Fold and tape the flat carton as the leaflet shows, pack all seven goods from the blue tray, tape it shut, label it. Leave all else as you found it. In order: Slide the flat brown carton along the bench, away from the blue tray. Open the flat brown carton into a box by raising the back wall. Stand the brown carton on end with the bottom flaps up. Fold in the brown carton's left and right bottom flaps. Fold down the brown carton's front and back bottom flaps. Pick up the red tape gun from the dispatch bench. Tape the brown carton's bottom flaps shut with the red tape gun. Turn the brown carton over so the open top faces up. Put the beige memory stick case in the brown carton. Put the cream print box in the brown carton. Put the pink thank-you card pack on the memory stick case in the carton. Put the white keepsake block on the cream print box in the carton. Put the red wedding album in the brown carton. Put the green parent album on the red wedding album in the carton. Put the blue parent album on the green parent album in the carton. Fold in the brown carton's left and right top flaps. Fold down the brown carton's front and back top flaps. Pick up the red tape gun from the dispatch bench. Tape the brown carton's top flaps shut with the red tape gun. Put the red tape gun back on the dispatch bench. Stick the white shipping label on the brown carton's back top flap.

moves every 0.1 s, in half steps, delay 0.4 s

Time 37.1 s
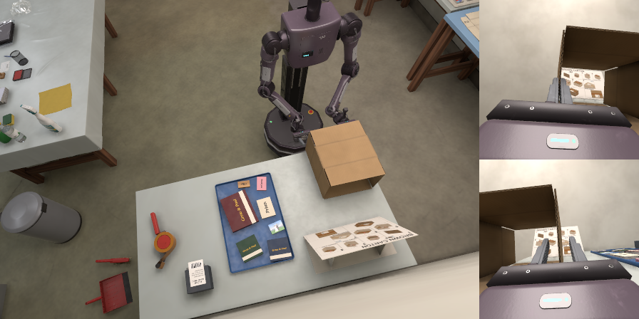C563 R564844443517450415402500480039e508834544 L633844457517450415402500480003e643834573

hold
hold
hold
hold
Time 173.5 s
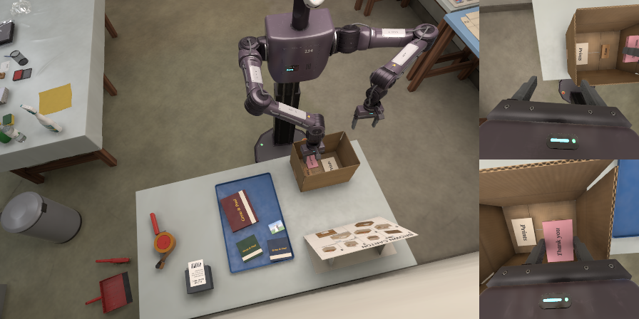C563 R560828408503599485402500480055e494720429 L622791434500599484400500495088e673715496

R497576503e510572522
R496556501e507558521
R497536503498500501509e508536516
R499518503
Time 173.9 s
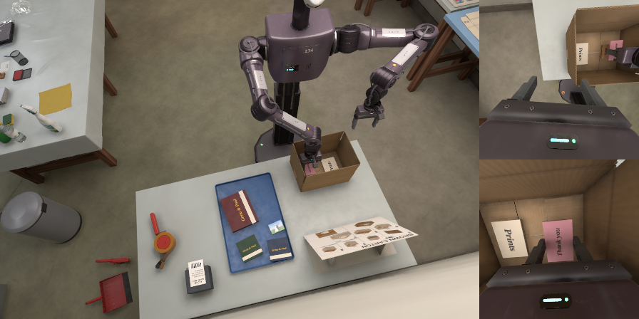C563 R560852408503599485402500480055e500735432 L622791434500599484400500495088e673715496

hold
hold
hold
hold
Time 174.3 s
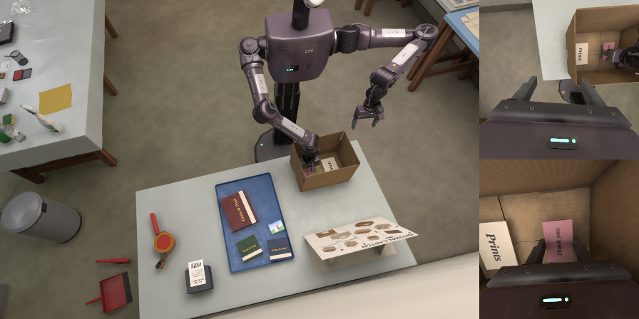C563 R560863408503599484402500480055e501747436 L622791434500599484400500495088e673715496

hold
hold
hold
hold
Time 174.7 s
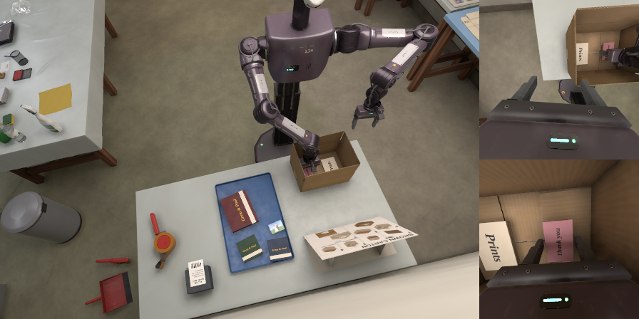C563 R560863408503599484402499480064e502748436 L622791434500599484400500495088e673715496

hold
R496498501
hold
R496498501
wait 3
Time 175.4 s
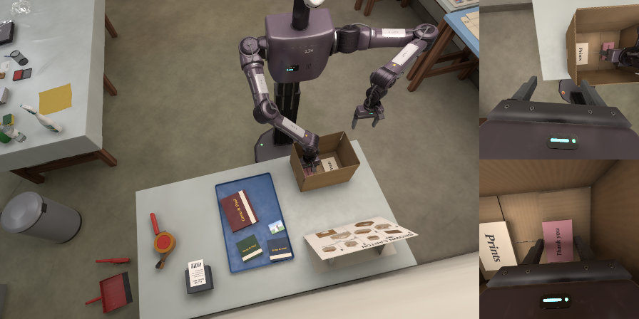C563 R560863408503599484402499480064e502748436 L622791434500599484400500495088e673715496

R497464503
R497428503
R498398501
R499380503
R498370501
R499370503502500499500e477426487
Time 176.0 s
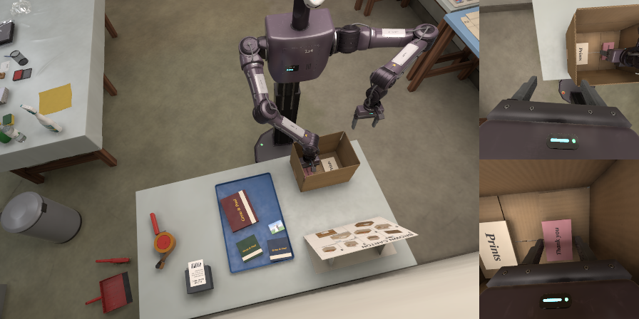C563 R560860408503599484402499480064e500746435 L622791434500599484400500495088e673715496

R499370503e482424491
R494370502 L499498503500502500500
R475388502 L499498496500506500500
R449412500501502502500e455432505 L499500490499512498500
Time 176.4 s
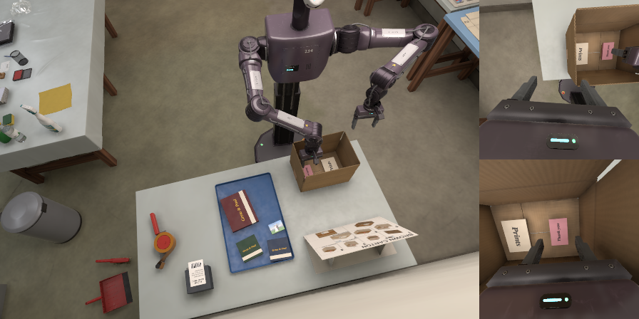C563 R560835407503599484402500480064e493732430 L622791434500599484400500495088e673715496

R413442498500506500500e425444511 L499502479499520498500
R382468500500506500500e396470518 L500504470498528501491
R368482505502506499500e385486529 L502506461498530501500
R368484509502506499500e385490539 L504508456499532498483
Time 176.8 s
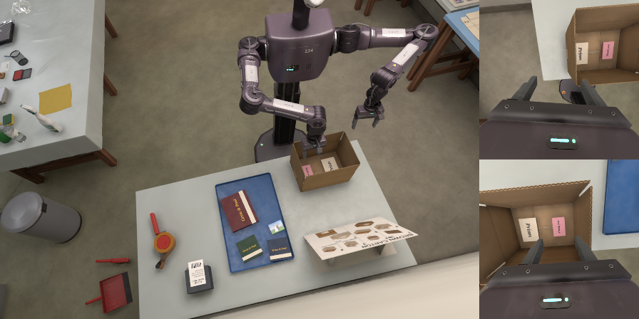C563 R558808408503599484402500480064e486716429 L623791434500599484400499498088e673715496

R371484519501506502500e392488549 L506510449500532500500
R373484524501506502500 L508510442500532500481
R374482533500506500500 L508510436500532500500e479484444
R374482539500506500500 L501510430500532500500
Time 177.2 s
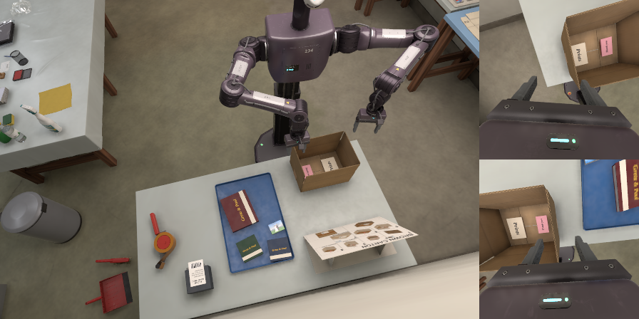C563 R535799407503599484401500484064e464707434 L623792427497599483401500517088e673714493

R376484545501508502500 L496508421500532500500
R378484552501508502500 L494510413500532500500
R380482558500506500500 L492510408497534499500
R390484556500506500500 L491510410497532499500
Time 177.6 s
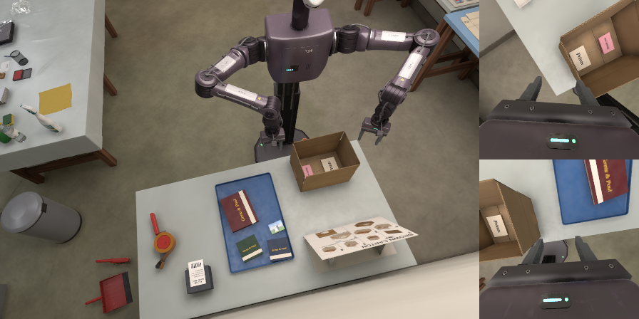C563 R506795412502599484401500489064e439706448 L625795413493599486409500541069e670712484

R434490537 L495504447498518501500
R480496515 L499500485
hold
L505500502500500500500
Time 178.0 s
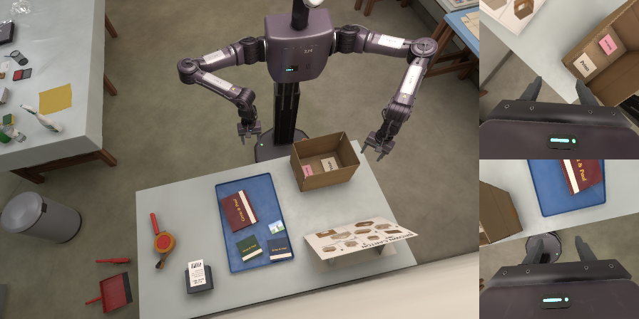C563 R480792423501599484400500494064e419711474 L624798394490599488422499563069e662710468

L503500503
hold
hold
hold
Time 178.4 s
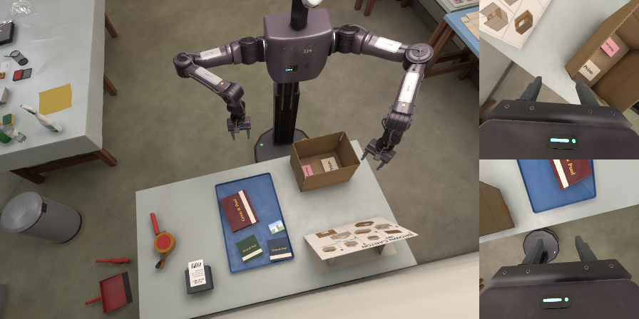C563 R471791428501599484400500495064e415715485 L623798387489599488427500569069e657710462

L499496503
L499498503
hold
hold
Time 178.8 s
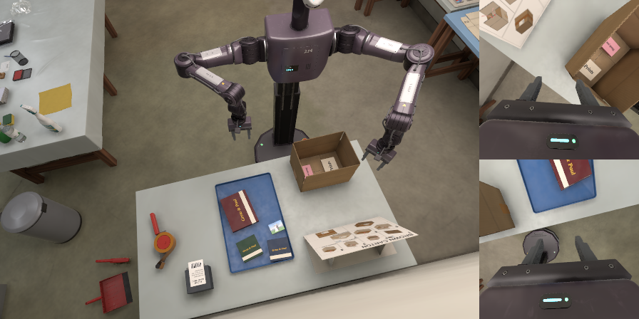C563 R471791427501599484400500495064e415715485 L623798387489599489428499569069e657710462

L499498504
hold
B502498496
L501498502 B508491485
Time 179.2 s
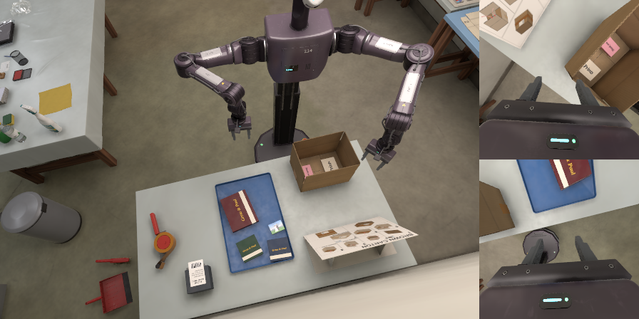C563 R472791427501599484400500495064e415715485 L623798387489599489428500569069e657710462

B515481470
B522471455
B527464443
B530458436
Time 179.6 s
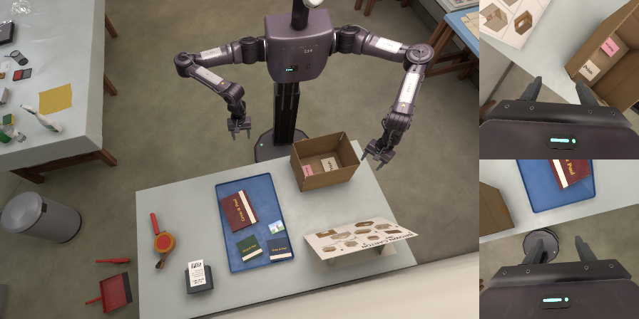C563 R470790428500599484400500496064e414715485 L622798386488599489428499570069e657710461

L495496504499500498500 B532456433
B532457433
B529460436
B525465445
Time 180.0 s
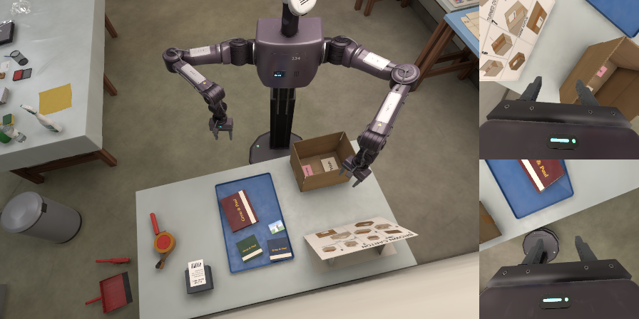C563 R443791428498599484401500511064e399715493 L586798364487599491439499580069e635710437

R506496504 B520472456
B514481470
B507491486
hold
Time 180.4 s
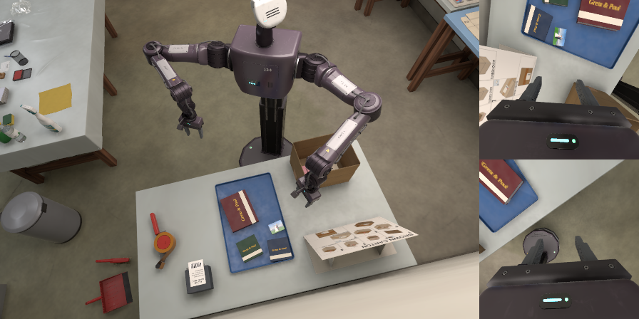C563 R406791437495599485405500531064e377715509 L534798345486599493457500590069e598710407

hold
hold
hold
hold
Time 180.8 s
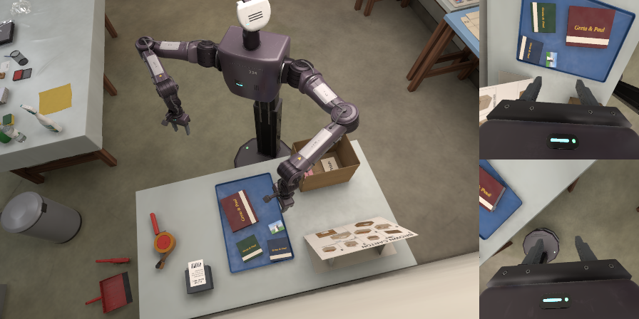C563 R392791443494599485408501538064e367715519 L513798341486599494464500593069e577710395

hold
hold
hold
hold
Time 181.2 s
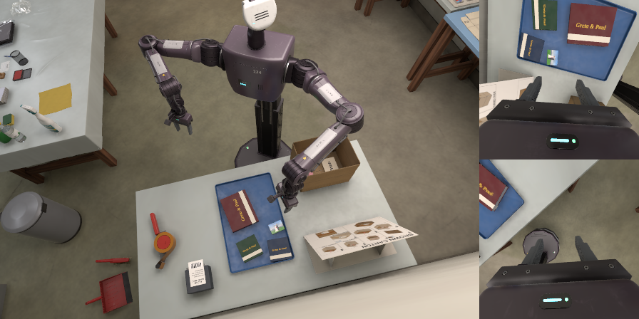C563 R395790442494599485407500538064e367715518 L516798341485599494463500593069e578710395

L501546491
L495592480
L492610475
L490608476
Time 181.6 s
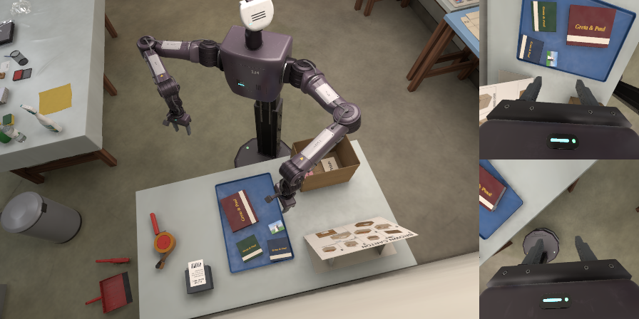C563 R394791442494599485407500538064e367715518 L514798341485599494463500593069e577710395

L490608478
L495606479
L495606480
L496598482
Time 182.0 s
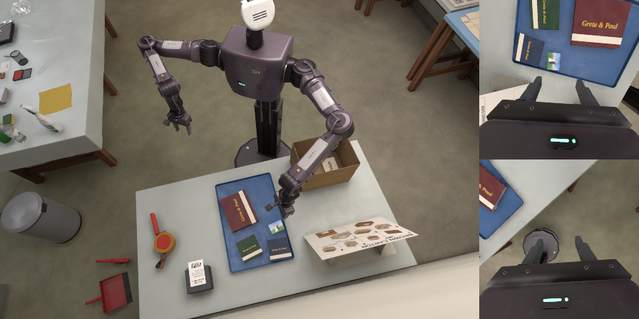C563 R394791442494599485407500538064e367715518 L513817337485599495463499593069e571717392

L496558489
L499518496
hold
hold
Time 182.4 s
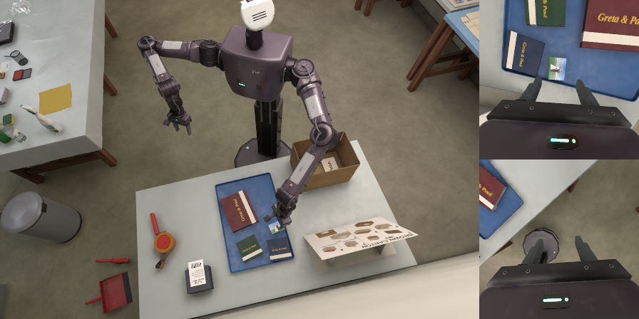C563 R394791442494599485407500538064e367715518 L511841332485599495463499593069e559730389

hold
hold
hold
L502500499
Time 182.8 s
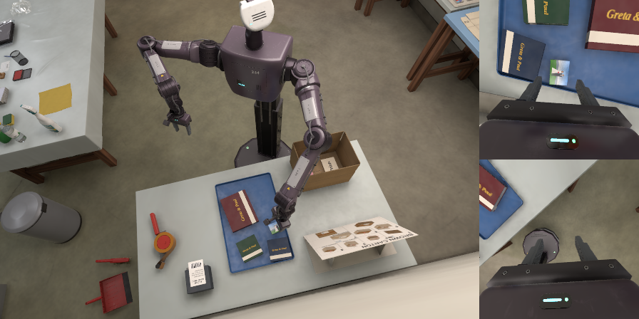C563 R394791442494599485407500538064e367715518 L511846330485599494463500593069e554736389

hold
hold
hold
L501532504
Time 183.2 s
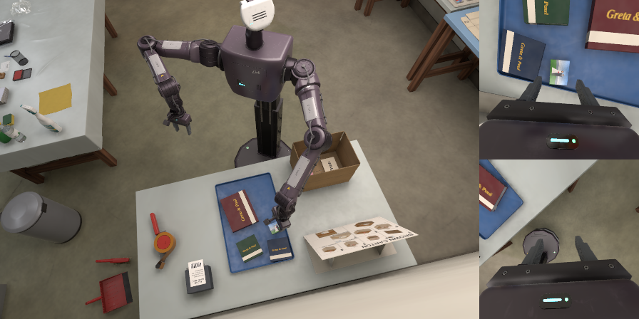C563 R394791442494599485407500538064e367715518 L511846330485599494463500593069e554736389

L500566506
L498576507
L497568503
L499554504
L501538504
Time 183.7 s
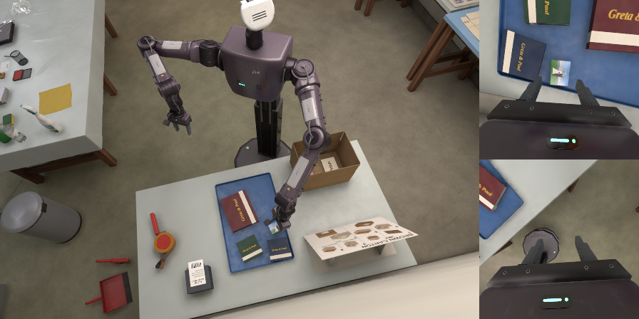C563 R394791442494599485407500538064e367715518 L511849330485599494463500593069e552738390

L501518504
hold
hold
L504496505500498500497
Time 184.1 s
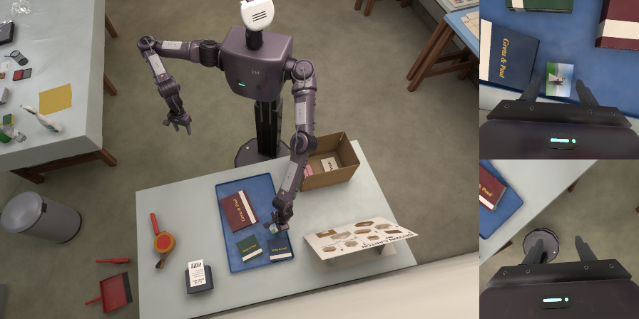C563 R394791442494599485407500538064e367715518 L510865330485599495463499593069e540751394

hold
hold
hold
hold
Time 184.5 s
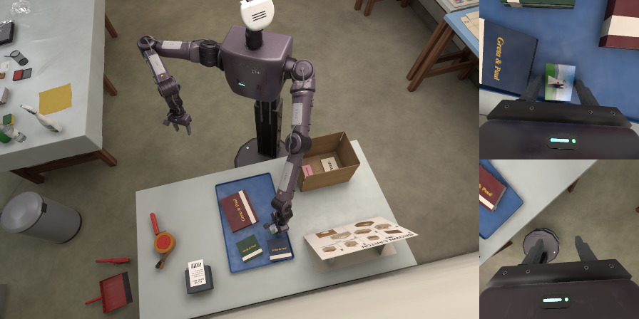C563 R394791442494599485407500538064e367715518 L510868330485599494463500593069e536754396

L502498506500500500497
hold
L502496506500500500497
hold
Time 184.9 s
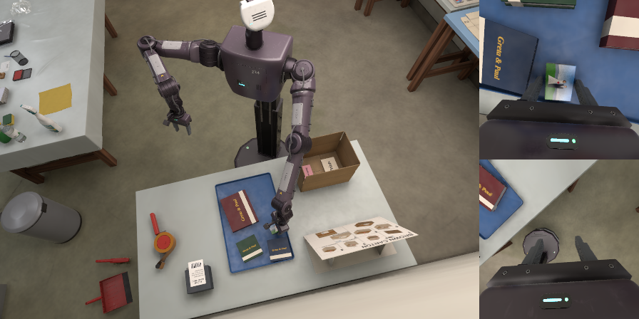C563 R394791442494599485407500538064e367715518 L510867330485599494463500593066e537754396

L504496505498500501497
hold
L504496505500500500497
hold
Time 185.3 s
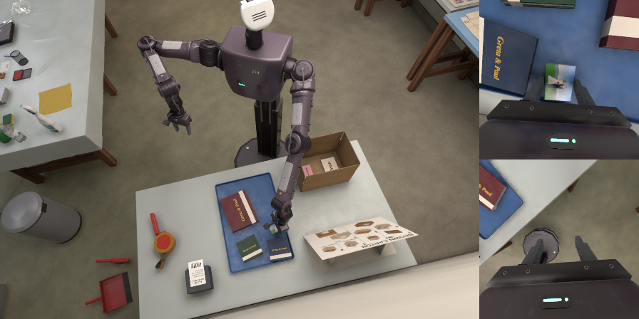C563 R394791442494599485407500538064e367715518 L510868330486599494463500593060e536754396

L502498506500500500497
hold
hold
hold
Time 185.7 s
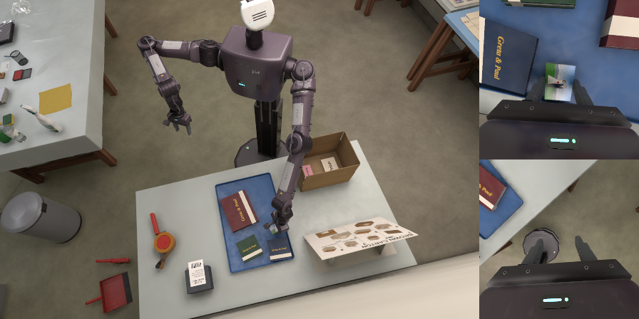C563 R394791442494599485407500538064e367715518 L510867330485599494463500593055e537754396

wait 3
L504472505
L504442505
L503410501
L503390503
L501376504
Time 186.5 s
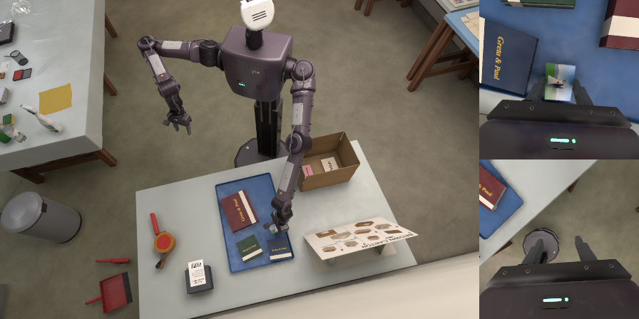C563 R394791442494599485407500538064e367715518 L510867331486599494463500593055e537754396

L502374506e543420490
L501372502
L501372502
L501374504
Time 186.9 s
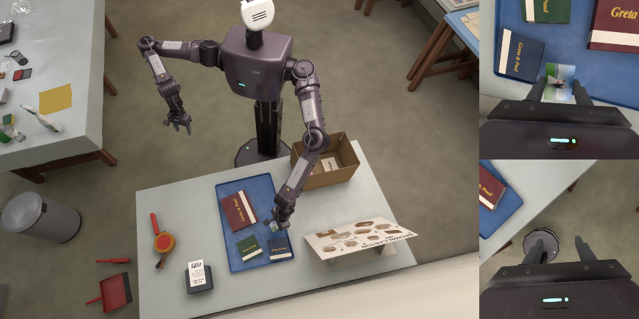C563 R394791442494599485407500538064e367715518 L511847330485599494463501593055e552739390

L504378505
R500498506 L521400518502492499500
R499498509 L543424534502480499500
R499498511 L569458555500470500500
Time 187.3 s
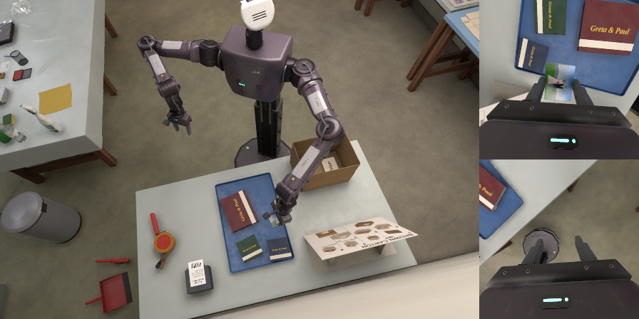C563 R394791442494599485407500538064e367715518 L511819331485599493463501593055e563722389

R498498513 L590484571500462500500
R498498513 L599496578501458502500
R496498512 L599498580501456502500
R495498510 L595500582502456499500
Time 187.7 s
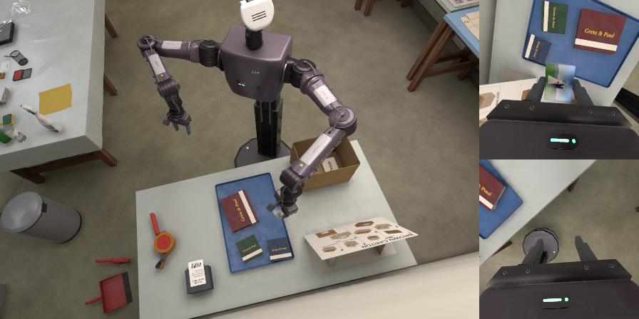C563 R394791443494599485407500538064e367715519 L517799336486599492453500588055e573712393

L592500585502458499500
L591500587502458499500
L589500588500458500500
L588500590500458500500e548534610
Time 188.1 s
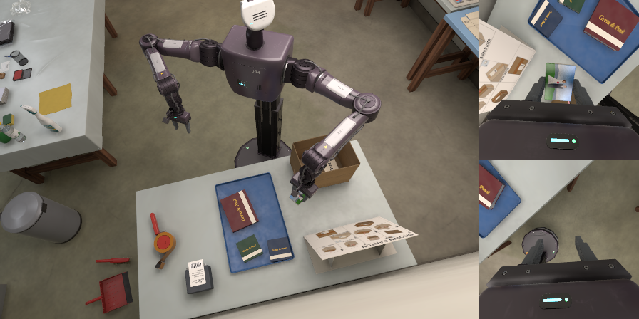C563 R393791446494599485407500538064e368716522 L539798353489599488427500569055e597714408

R502498499 L587500593502458499500e540532617
R502498495 L584500596502458499500e529510621
R506500492 L582500597502460499500e517482625
R508500491e496492489 L580500597502460499500e505454632
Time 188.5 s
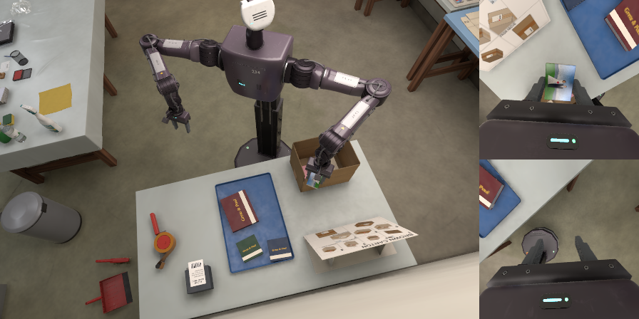C563 R393791446494599485407500538064e368717523 L559798372493599485409500542055e613720431

R508500491e496496476 L578500598500458500500e489432635
R508498491e495496474 L579498600499460498500e471424632
R509500490e497488480 L574496593500462500500
R504500494500502500500e497496486 L545498558502476499500
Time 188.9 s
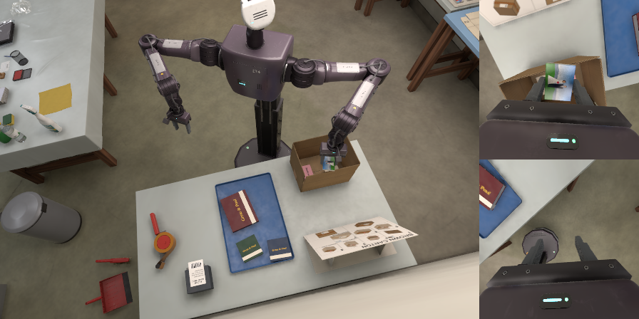C563 R394790444494599485407500538064e368715521 L577798393498599484401499511055e620723459

Re499502492 L513500521
hold
hold
hold
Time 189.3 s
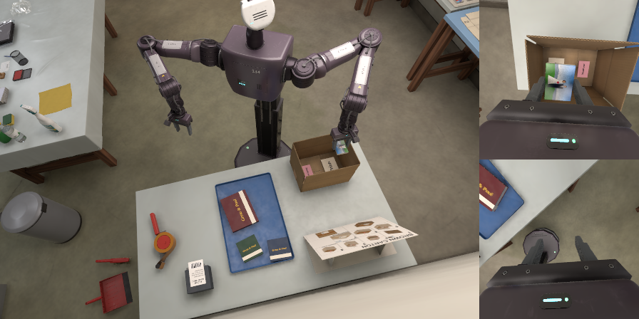C563 R395790442494599485407500538064e367714516 L594798413503599484402500481055e615709489

L501498504
R503498508
L502498506
hold
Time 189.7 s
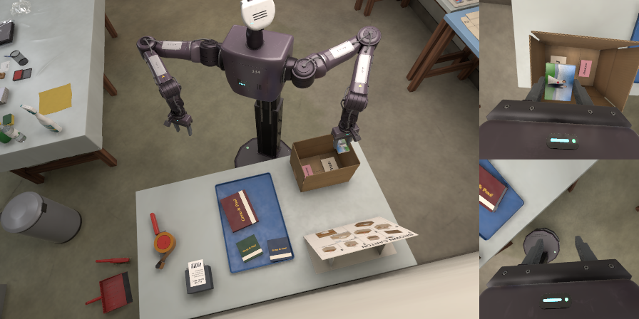C563 R395791441494599486408500539064e367714515 L594798413503599485402500480055e614709491

hold
hold
hold
B499499500
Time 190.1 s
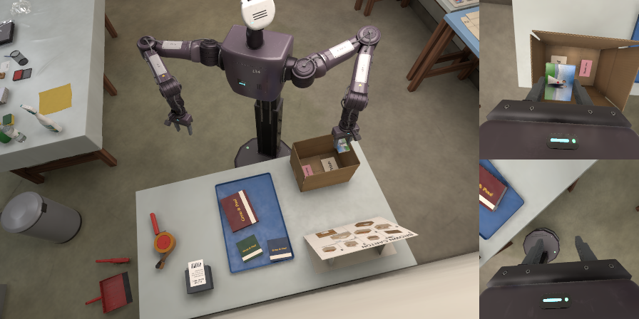C563 R396790442494599486408500539064e367714516 L595798414503599485402500480055e613709491

B498497501
B498496501
hold
hold
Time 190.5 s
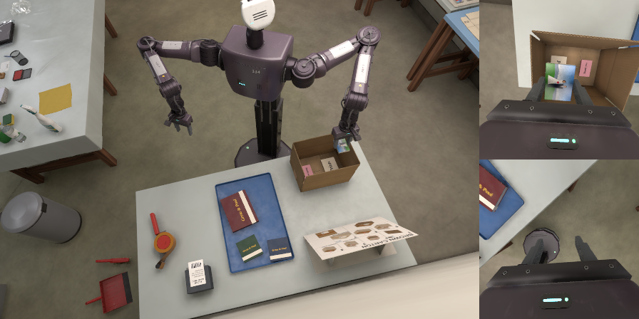C563 R396790442494599486408500539064e367714516 L594798414503599485402500480055e613709491

hold
hold
hold
hold
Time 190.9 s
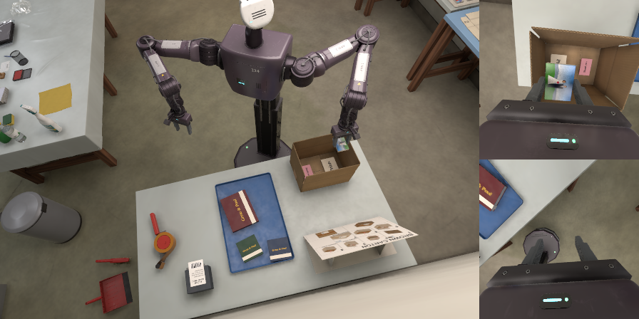C563 R395790443494599485408500539064e366714517 L594798415503599485402500480055e613709493

hold
hold
hold
hold
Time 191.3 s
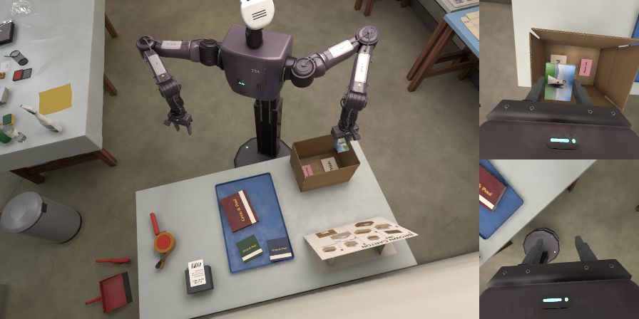C563 R395790442494599486408500538064e366714516 L594798415503599485402500480055e613709493

L502524499
L502550499
L500570500e512514479
L500584500e514524472
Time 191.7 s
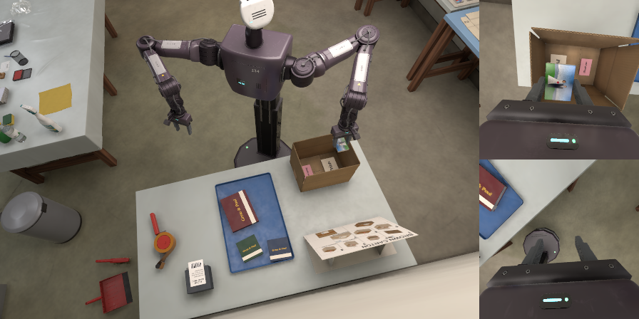C563 R395790443494599486408500539064e366714516 L594798415503599485402500480055e613709493

L500596500e515524463
L501602502e515526457
L501604502e514528449
L499604503498500501500
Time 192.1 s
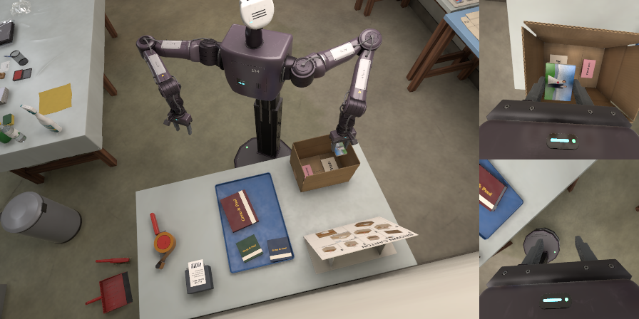C563 R395790443494599486408500538064e366714516 L594811414503599485402500480055e614710489

L499604503e513516409
L501600502e506502375
L501590502e495504367
L499576503e483514375
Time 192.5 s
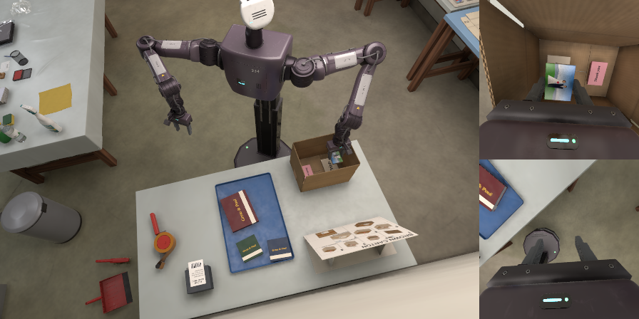C563 R395790443494599486408500539064e366714516 L594834414503599485402500480055e618717479

L499556503e479518401
L499536503500500500509e481516437
L498516505
hold
